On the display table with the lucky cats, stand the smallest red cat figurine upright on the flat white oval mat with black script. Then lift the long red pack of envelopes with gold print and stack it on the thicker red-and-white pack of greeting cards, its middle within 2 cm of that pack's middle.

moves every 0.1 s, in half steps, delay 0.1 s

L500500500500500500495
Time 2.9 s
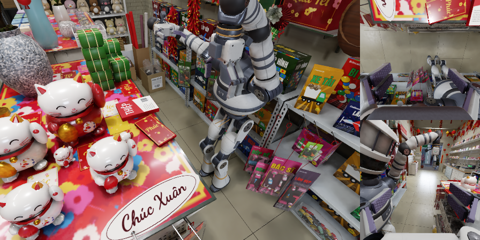C540 R498568490554507416416494446120e505590588 L533570381500600500454500589120e571542430

L487504499497498503500
L466510499495496506486
L435520498491494513500
L409528497487492518490
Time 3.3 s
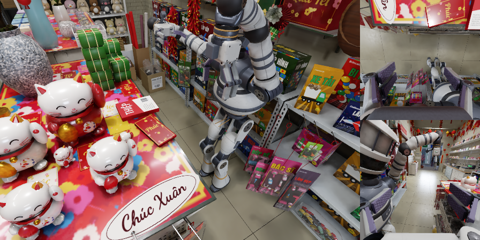C540 R498568490554507416416494446120e505590588 L530571381498600498452501588106e570542430

L394534496484490521500
L387536498483490522489
L385534497483488525500
L385534497483488525490
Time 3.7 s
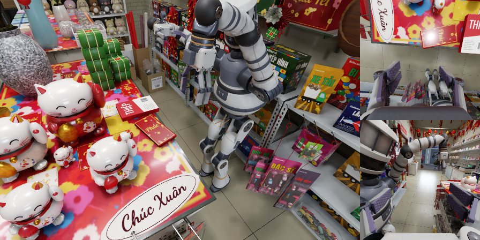C540 R498568490554507416416494446120e505590588 L510578380486598488447503584087e563546432

L384536495483488525500
L383538493480490525492
L385540488482490527500
L387542482482490527494
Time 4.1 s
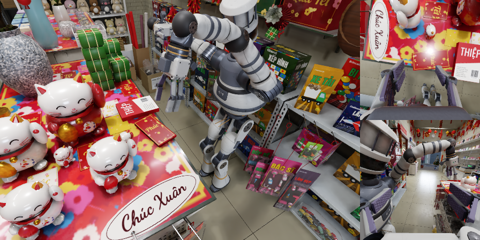C540 R498568490554507416416494446120e505590588 L488585379473593475440504580072e555552433

L392546477483490528500
L399548472483490528500e468536485
L415544472486492525500e476530482
L436534475488494519500e478528486
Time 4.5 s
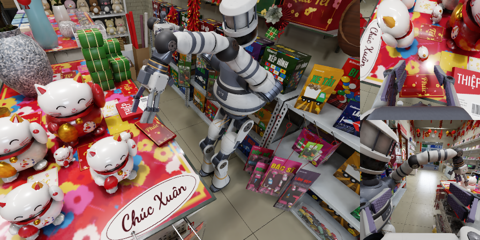C540 R498568490554507416416494446120e505590588 L468594375461585464434502575066e547560431

L461518484
L481510491496498507500
hold
L500498500
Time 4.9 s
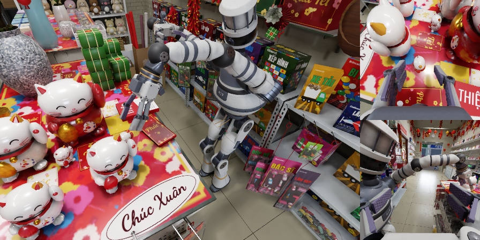C540 R498568490554507416416494446120e504590588 L461598372456580459432500573066e544565428

hold
hold
L493516493
L488532487
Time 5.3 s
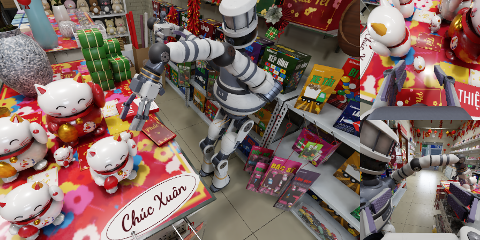C540 R498568490554507416416494446120e504590588 L462598372456580459432500573066e544564429

L482548481
L480548480
L481544483
L485538484
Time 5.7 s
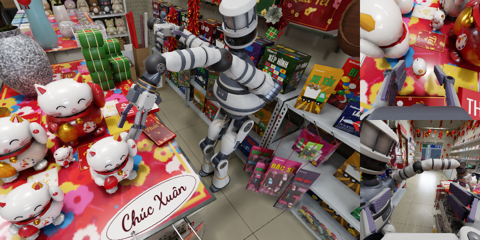C540 R498568490554507416416494446120e504590588 L458606369456580459432500573066e542569426

L491526489
hold
hold
L501500501500500500460
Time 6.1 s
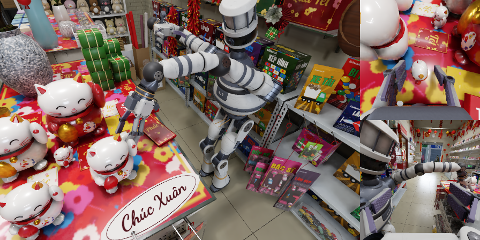C540 R498568490554507416416494446120e504590588 L457610367456580459432500573066e540572424

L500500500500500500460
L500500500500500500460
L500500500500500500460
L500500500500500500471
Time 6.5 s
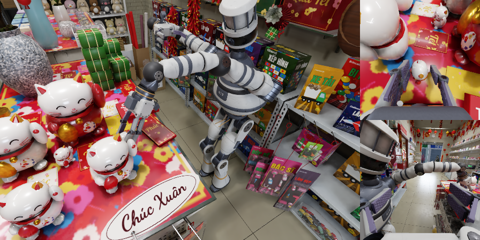C540 R498568490554507416416494446120e504590588 L457610367456580459432500573040e540572424

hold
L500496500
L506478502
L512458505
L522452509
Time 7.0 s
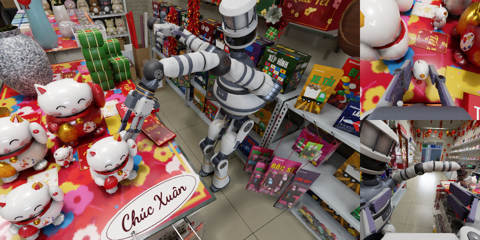C540 R498568489554507416416494446120e504590588 L457608367456580459432500573040e541572424

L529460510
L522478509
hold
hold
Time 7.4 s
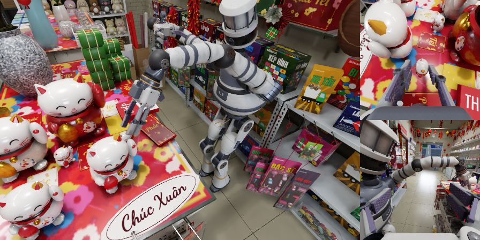C540 R498568490554507416416494446120e504590588 L461601369455580459432500573040e544565427

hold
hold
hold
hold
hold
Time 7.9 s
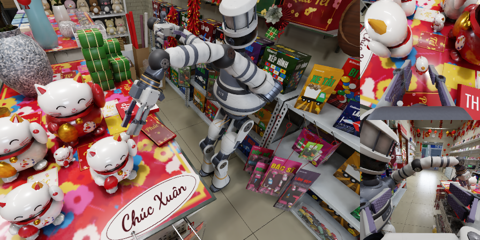C540 R498568490554507416416494446120e504590588 L461601369456580459432500573040e544565427

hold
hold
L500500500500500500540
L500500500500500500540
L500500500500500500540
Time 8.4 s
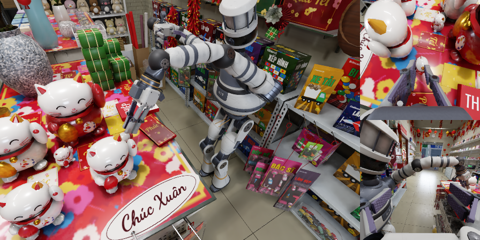C540 R498568490554507416416494446120e504590588 L461601369456580459432500573020e544565427

L500500500500500500540
L500500500500500500536
hold
hold
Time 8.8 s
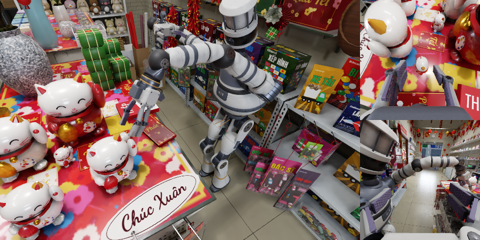C540 R498568490554507416416494446120e504590588 L461601369456580459432500573065e544565427

L494502500
L486506504
L481520497
L478534489
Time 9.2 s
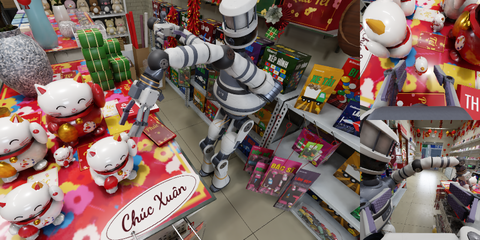C540 R498568490554507416416494446120e504590588 L460602369456580459432500573065e543567426

L481542483
L482538484
L488524492
L496512496
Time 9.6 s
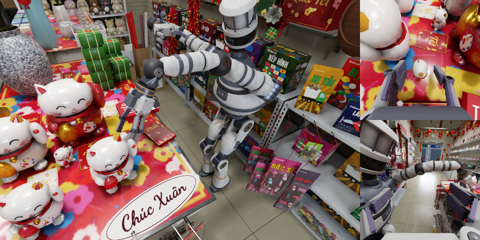C540 R498568489554507416416494446120e504590588 L457609367456580459432500573065e541572422

hold
L500500500500500500460
L499500501500500500460
L500500500500500500460
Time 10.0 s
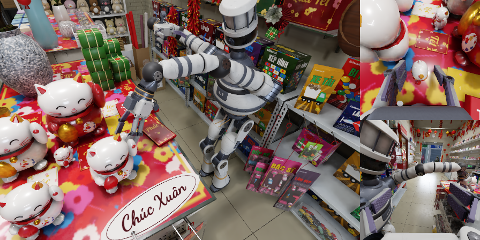C540 R498568490554507416416494446120e504590588 L456610366456580459432500573065e540573422

L500500500
L500500500500500500466
hold
L500500500
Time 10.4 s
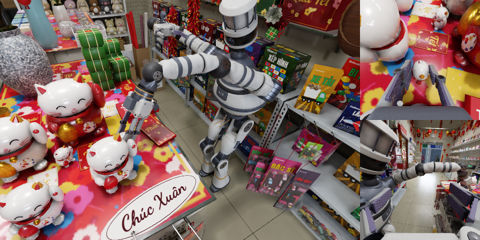C540 R498568490554507416416494446120e504590588 L456610366456580459432500573040e540573422

L503490500
L507476504
L516462512
L524460521
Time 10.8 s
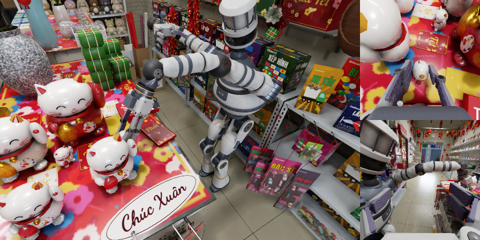C540 R498568489554507416416494446120e504590588 L457607366456580459432500573040e541573422

L526466525
L521474524
L514488515
hold
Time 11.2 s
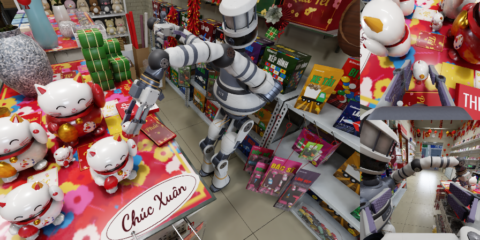C540 R498568490554507416416494446120e504590588 L461601371455580459432500573040e544565428

hold
hold
L517498483500498500500
L538498467500494500500e522470493
L563496444500492500500
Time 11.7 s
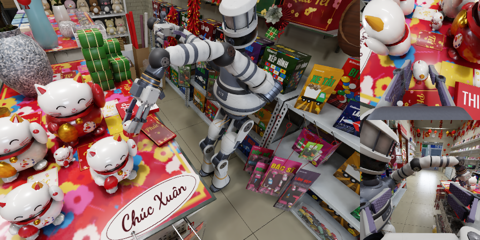C540 R498568490554507416416494446120e504590588 L462601371456580459432500573040e545564429

L580496432500488500500
L587504417501486499500
L583502410501484499500
L574500402499484499500
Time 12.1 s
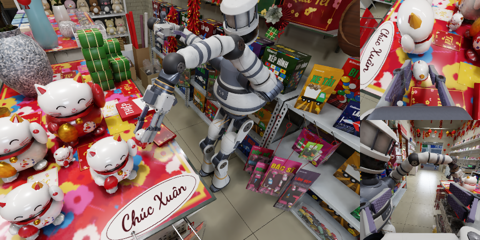C540 R498568490554507416416494446120e505589588 L476601358458580456427499568040e552556427

L562504394499484499500
L544506387499484499500
L531508383500484500500
L523518392499486501500
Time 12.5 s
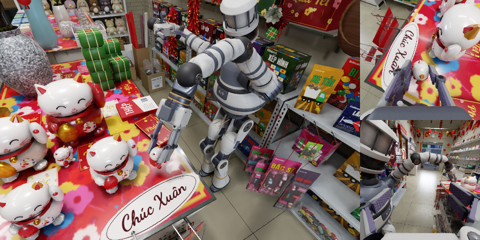C540 R498568490554507416416494446120e505589588 L488601339464580453420500561040e555557416

L522528409499490501500
L515534438497494500500
L511534464
L503524487
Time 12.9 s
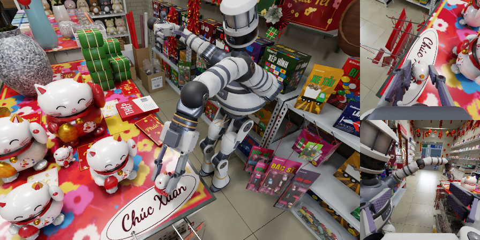C540 R498568490554507416416494446120e505589588 L493606321468581450416500555040e555567401

hold
hold
L500498500
hold
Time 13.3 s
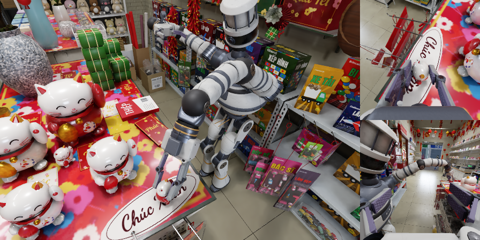C540 R498568490554507416416494446120e505589588 L493609319468580450416500554040e554567400

hold
L500500500500500500530
hold
hold
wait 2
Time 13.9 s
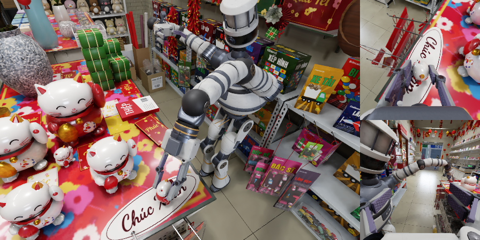C540 R498568490554507416416494446120e505589588 L493609319468580450416500554040e554567400

hold
hold
hold
L503490505
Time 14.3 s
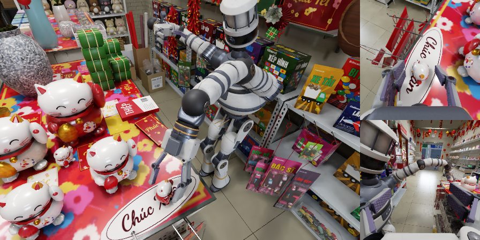C540 R498568490554507416416494446120e505589588 L493609319468580450416500554070e554567400

L509472516504500498500
L516452533510498498500
L520440547517492499500
L513450554523486502500
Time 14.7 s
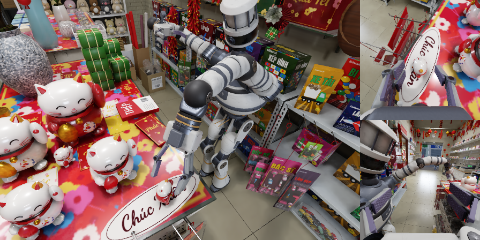C540 R498568490554507416416494446120e505589588 L495603323468582452416499554070e556565402

L500474557527480508500
L490498553529476512500
L488504553532476515500
L488504553532474515500
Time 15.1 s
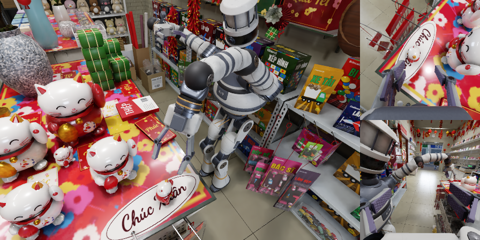C540 R498568490554507416416494446120e505589588 L495598333469587463410485541070e557561404

L489504552531474517500
L486506552529474515500
L486504552531476514500
L486504552530474511503
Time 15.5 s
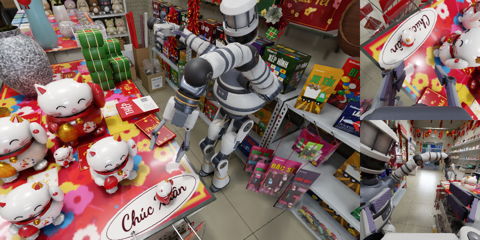C540 R498568490554507416416494446120e505589588 L493599343465590474407469520070e557559407

L489506552532472509500
L487508550530472508505
L488510553531474504500e488504513
L488512553531474501505e484508512
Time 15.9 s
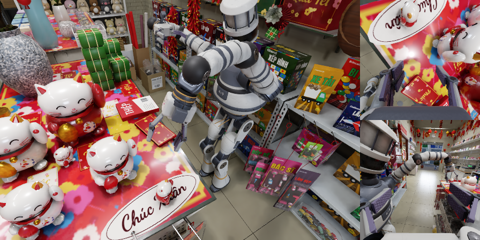C540 R498568490554507416416494446120e505589588 L490600353462592486408462496075e557557410

L487514550532474497500e483516501
L487512550531474495505e490512499
L490516550532474491500
L489518549531474490506
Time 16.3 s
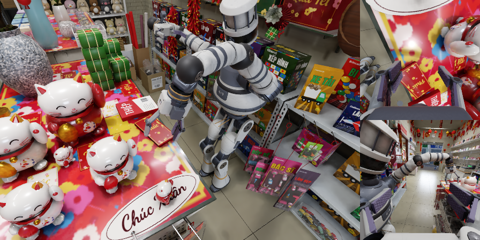C540 R498568490554507416416494446120e505590588 L488603363466594499410467472085e555559411

L490516547532474488500
L490516547531476490506
L490516547532476491500
L487514547532476491505
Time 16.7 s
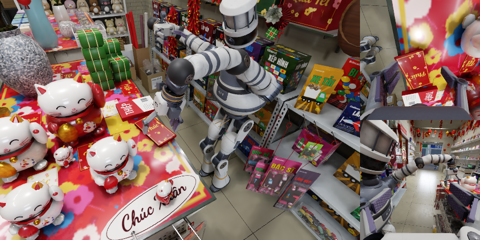C540 R498568490554507416416494446120e505590588 L486606372471595512415481451096e552563409

L489516546531476490500
L491514540526478491500
L493510532522484493500
L496506520514490496500
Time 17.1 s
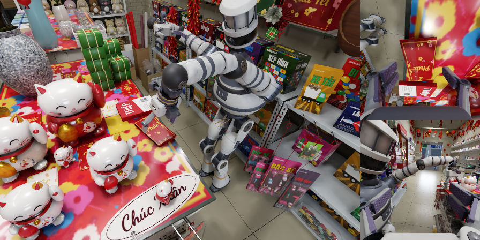C540 R498568490554507416416494446120e505590588 L484609380474593526423496436101e550567408

L498504509
L500502503503498500503
hold
L500500500500500500500
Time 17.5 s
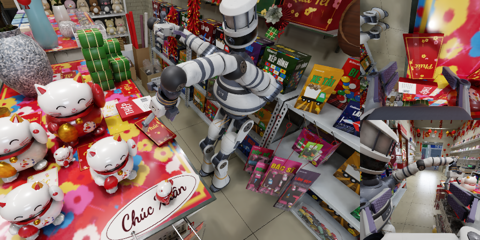C540 R498568490554507416416494446120e505590588 L483609382474592529425500434101e549567408

hold
hold
hold
hold
L491516498496500496500
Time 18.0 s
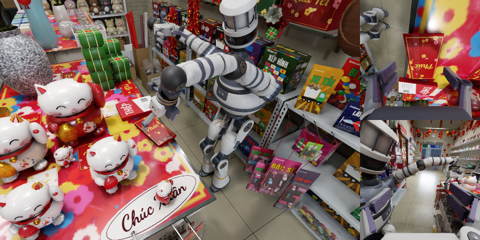C540 R498568490554507416416494446120e505590588 L483609382474592529425500434104e549567408

L483532498493500493500
L481542497493498493500
L490538496
L497522497
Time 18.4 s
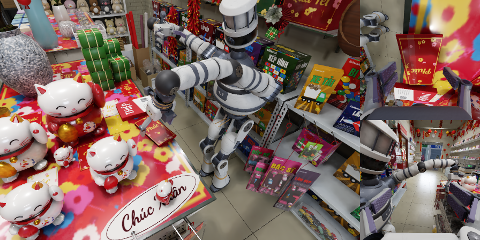C540 R498568489554507416416494446120e505590588 L480615382477594526425500433104e547571407

hold
L499500499
L499502499500500500462
hold
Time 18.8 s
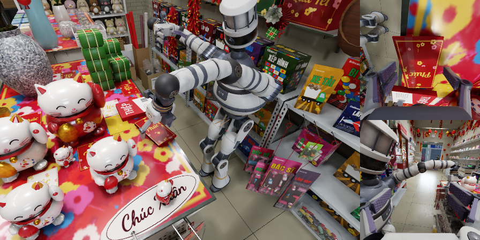C540 R498568490554507416416494446120e505590588 L480617382477594525426500433104e546572408

L500500500
hold
hold
hold
